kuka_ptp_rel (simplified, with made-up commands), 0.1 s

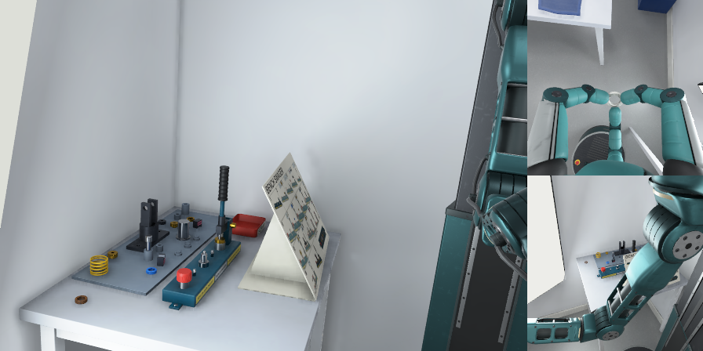R joints -12 20 89 42 -67 94, 610 179 238, 55 11 -83, -6 -98 -17, 20, tips 0 -19 136, 15 9 136, -15 9 136. Torso joints 839. Base. Camera 1023 110 563, -81 -54 -25, -57 82 8

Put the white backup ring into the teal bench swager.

PTP_REL {A1 -0.01, A2 0.05, A3 -0.12, A4 0.01, A5 0.04, A6 -0.03}
GRIP(5.0)
SET_base({forward 13.1, left -0.3, turn_left -3.48})
